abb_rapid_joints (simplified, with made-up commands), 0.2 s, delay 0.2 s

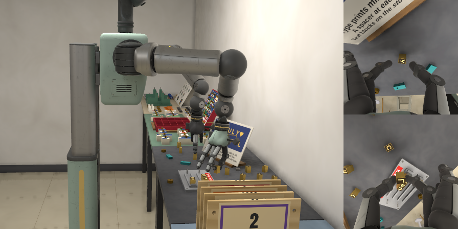R joints 92 25 -115 109 -72 -2 -45, 424 -125 98, -9 -8 -99, -79 -61 12, 14, tips 0 -17 145, 23 86 141, 0 15 147, -23 89 140. L joints 92 51 -125 117 -61 -16 -130, 406 282 55, 1 5 -100, -22 -97 -5, 38, tips 0 29 145, 23 -101 131, 0 -27 146, -23 -102 129. Torso joints 810. Base. Camera 52 -1687 611, 11 98 -19, 99 -11 2
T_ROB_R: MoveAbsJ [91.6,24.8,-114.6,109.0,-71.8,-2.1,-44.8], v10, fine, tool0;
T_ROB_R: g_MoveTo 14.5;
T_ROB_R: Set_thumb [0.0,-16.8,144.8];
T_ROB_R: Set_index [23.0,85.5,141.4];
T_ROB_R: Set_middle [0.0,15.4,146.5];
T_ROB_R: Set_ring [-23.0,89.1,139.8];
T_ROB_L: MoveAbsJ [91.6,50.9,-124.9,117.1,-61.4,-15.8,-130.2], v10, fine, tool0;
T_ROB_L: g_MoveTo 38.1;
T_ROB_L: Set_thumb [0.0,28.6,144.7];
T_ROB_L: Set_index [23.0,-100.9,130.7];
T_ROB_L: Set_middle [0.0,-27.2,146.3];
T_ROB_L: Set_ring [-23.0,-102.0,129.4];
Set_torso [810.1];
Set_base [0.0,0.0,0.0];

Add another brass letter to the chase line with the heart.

T_ROB_R: MoveAbsJ [87.9,16.9,-112.8,106.6,-69.1,0.4,-5.5], v200, fine, tool0;
T_ROB_R: g_MoveTo 0.5;
T_ROB_R: Set_thumb [0.0,-5.1,140.6];
T_ROB_R: Set_index [23.0,77.8,145.3];
T_ROB_R: Set_middle [0.0,-2.6,138.5];
T_ROB_R: Set_ring [-23.0,84.6,142.0];
T_ROB_L: MoveAbsJ [92.0,50.8,-125.2,117.3,-61.4,-15.6,-130.0], v10, fine, tool0;
T_ROB_L: g_MoveTo 38.3;
T_ROB_L: Set_thumb [0.0,28.7,144.7];
T_ROB_L: Set_index [23.0,-103.2,128.5];
T_ROB_L: Set_middle [0.0,-27.3,146.2];
T_ROB_L: Set_ring [-23.0,-102.5,128.7];
Set_torso [808.4];
